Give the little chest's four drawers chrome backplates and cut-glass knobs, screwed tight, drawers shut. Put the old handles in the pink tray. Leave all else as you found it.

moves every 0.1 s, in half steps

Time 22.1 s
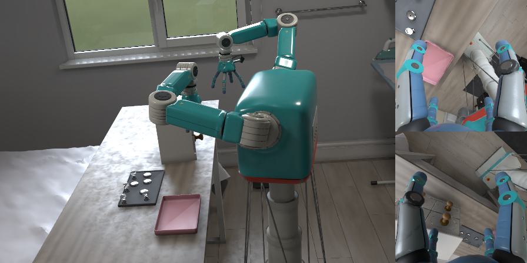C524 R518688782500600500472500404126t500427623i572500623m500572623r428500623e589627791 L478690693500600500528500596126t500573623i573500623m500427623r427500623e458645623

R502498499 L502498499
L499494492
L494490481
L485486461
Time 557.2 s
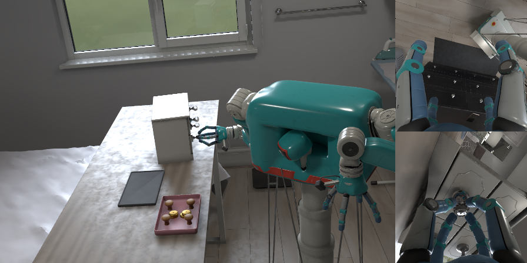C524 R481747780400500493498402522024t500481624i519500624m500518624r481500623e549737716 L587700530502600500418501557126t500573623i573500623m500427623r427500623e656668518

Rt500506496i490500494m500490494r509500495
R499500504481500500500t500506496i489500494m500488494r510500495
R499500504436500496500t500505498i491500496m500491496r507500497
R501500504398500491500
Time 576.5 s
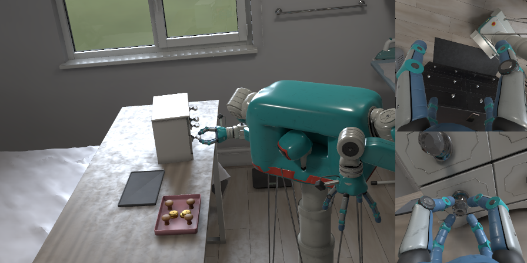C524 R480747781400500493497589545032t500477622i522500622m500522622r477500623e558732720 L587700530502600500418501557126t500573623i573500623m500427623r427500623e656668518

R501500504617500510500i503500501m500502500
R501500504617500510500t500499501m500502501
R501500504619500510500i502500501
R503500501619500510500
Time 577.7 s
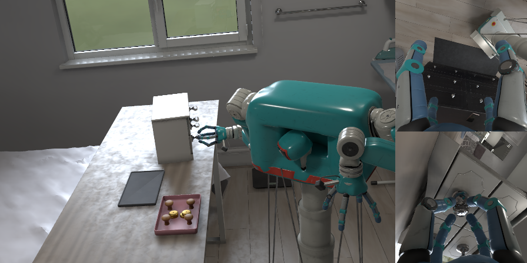C524 R480747780400500493499402522027t500480623i520500623m500521623r479500623e549738716 L587700530502600500418501557126t500573623i573500623m500427623r427500623e656668518

Rt500501500i495500500m500495500r504500500
Ri495500500m500495500r504500500
Ri500500499m500500499
Rt500506498i494500497m500494497r505500498
R499502504t500513494i484500492m500485492r514500493
Rt500517492i478500488m500479489r519500489
R499500504483500499500t500516491i477500487m500479488r519500489
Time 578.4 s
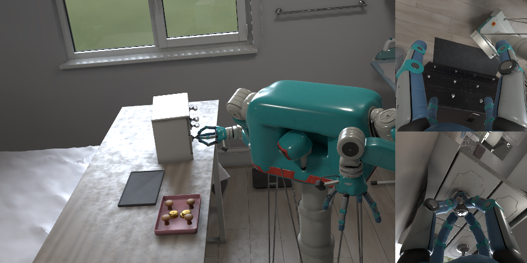C524 R480747780400500493499403523021t500483623i517500623m500517623r484500622e549738716 L587700530502600500418501557126t500573623i573500623m500427623r427500623e656668518

R497500503463500497500t500515492i480500488m500481489r517500490
R497500503450500495500t500516491i477500487m500478488r520500489
R497500505448500496500t500518490i475500485m500476486r522500487e500508487
R497500505448500496500t500520488i473500482m500474483r524500484
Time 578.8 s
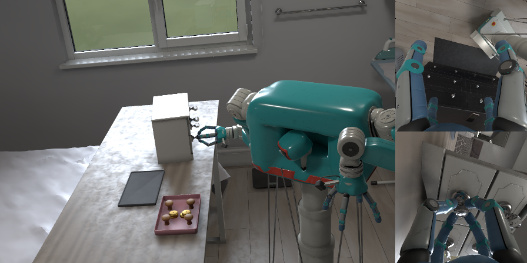C524 R480747780400500493496415552020t500483623i517500623m500517622r484500622e549737716 L587700530502600500418501557126t500573623i573500623m500427623r427500623e656669518

R497500505448500496500
R497500505446500496500m500474484
R499500504446500496500i473500483r524500485
R499500504448500496500
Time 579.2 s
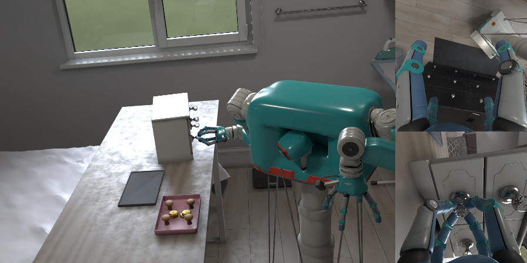C524 R480747780400500493494441580020t500483623i517500622m500516622r484500622e550737717 L587700530502600500418501557126t500573623i573500623m500427623r427500623e656669518

R497500505448500496500
R499500504446500496500
R499500504446500496500
R497500505448500496500
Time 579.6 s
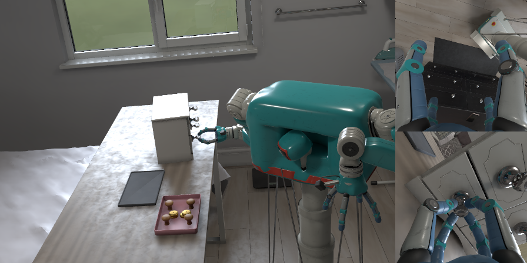C524 R480747780400500493493475597020t500483623i517500622m500516622r484500622e552736717 L587700530502600500418501557126t500573623i573500623m500427623r427500623e656669518

R497500505448500496500
R499500504446500496500
R499500504446500496500
R497500505459500497500
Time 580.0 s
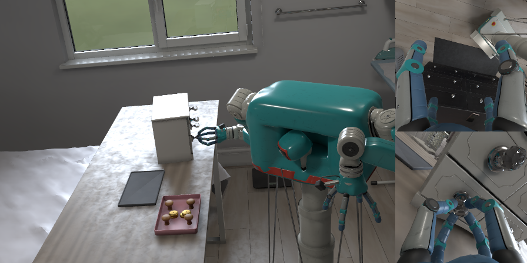C524 R480747780400500493493513599020t500483623i517500622m500516622r484500622e553735718 L587700530502600500418501557126t500573623i573500623m500427623r427500623e656669518

R497500505472500497500
R499500504479500499500
R499500504480500498500
R501500504504500501500 L503498503
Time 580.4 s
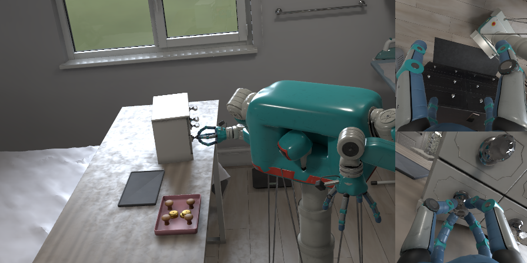C524 R480747780400500493493529595020t500483623i517500622m500516622r484500622e554735718 L587700530502600500418501557126t500573623i573500623m500427623r427500623e656669518

R501500504511500501500
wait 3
R499500503t500518490i475499485m501476487r523499486
Rt500513493i482500490m501483491r516500491
Rt500504498i493500497m500494497r506500497
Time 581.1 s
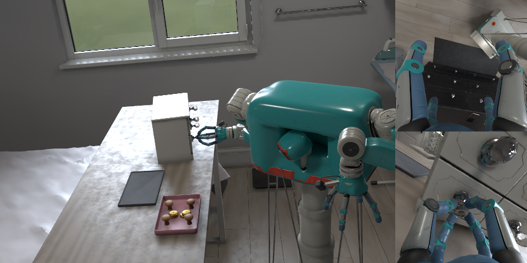C524 R480747780400500493493524597022t500482623i517500623m500517622r483500622e554735718 L587700530502600500418501557126t500573623i573500623m500427623r427500623e657669518

Rt500499500i501500500m500501500r499500500
Rt500498500i502500500m500502500r498500500
Rt500497500i503500500m500503500r497500500
Rt500496500i504500500m500504500r497500500
Rt500494500i507500500m500507500r493500500
hold
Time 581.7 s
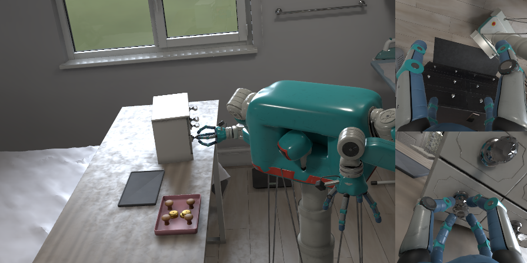C524 R480747780400500493493524597031t500477623i522500623m500522622r479500622e554735718 L587700530502600500418501557126t500573623i573500623m500427623r427500623e657669518

Rm500504501r496500501
Rr498500501
Rt500496500i504500501m500504501r496500501
R509500503r496500500
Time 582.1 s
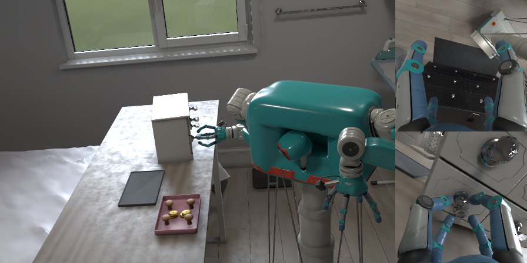C524 R480747780400500493493524597040t500473623i527500623m500527623r474500623e554735718 L587700530502600500418501557126t500573623i573500623m500427623r427500623e657669518

R520500504i504500500m500504500r496500500
R536498507t500498500i502500500
R545494509
R540490506
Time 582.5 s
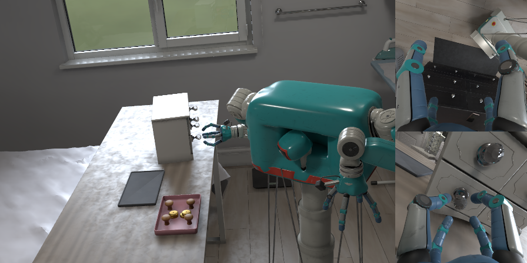C524 R487746781400500493493524597046t500470623i529500623m500530623r471500623e557734718 L587700530502600500418501557126t500573623i573500623m500427623r427500623e657669518

R529492505
hold
R506498504
hold
hold
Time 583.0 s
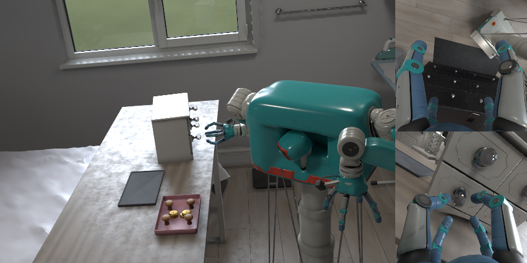C524 R489745781400500493493524597046t500470623i529500623m500530623r471500623e559733717 L587700530502600500418501557126t500573623i573500623m500427623r427500623e657669518

R511496503t500497500i503500500m500503500r497500500
R523488505t500496500i505500500m500504500r496500500
R540478508t500496500m500504500r495500500
R555470507t500497500i504500500m500504500r496500500
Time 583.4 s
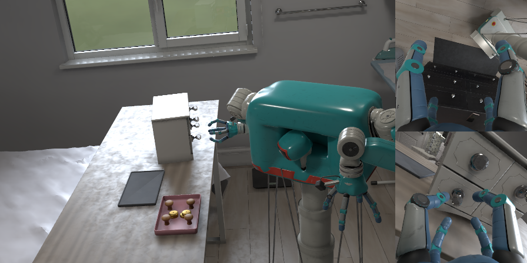C524 R495741781400500493493524597054t500466623i533500623m500533623r467500623e562732717 L587700530502600500418501557126t500573623i573500623m500427623r427500623e657669518

R566464508t500498500i503500500r497500500
R568460509t500498500
R566462510
R560466510e515500482
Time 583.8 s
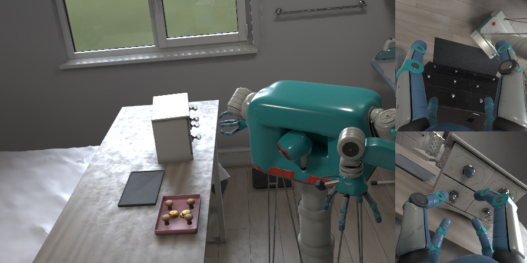C524 R508734782400500493493524597058t500464623i536500623m500535623r465500623e569728717 L587700530502600500418501557126t500573623i573500623m500427623r427500623e657669518

R545476509e503508482
R529486505e503508482
R516492505
hold
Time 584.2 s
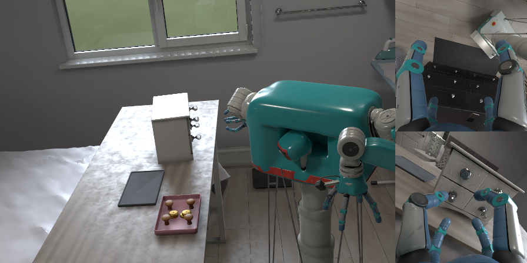C524 R514730783400501493493524597058t500464623i536500623m500535623r465500623e569727717 L587700530502600500418501557126t500573623i573500623m500427623r427500623e657669518

hold
hold
hold
hold
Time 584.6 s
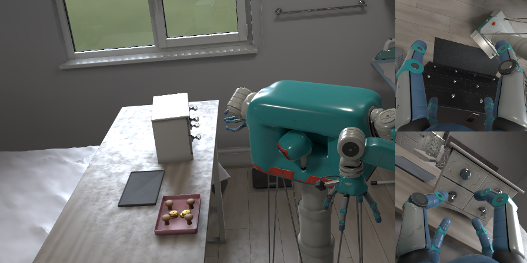C524 R514730783400500493493524597058t500464623i536500623m500535623r465500623e569727717 L587700530502600500418501557126t500573623i573500623m500427623r427500623e657669518

hold
hold
hold
hold
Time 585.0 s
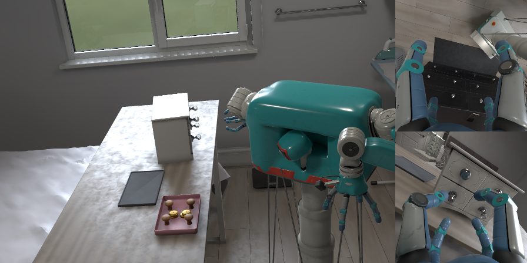C524 R514730783400500493493524597058t500464623i536500623m500535623r465500623e569727717 L587700530502600500418501557126t500573623i573500623m500427623r427500623e657669518

done
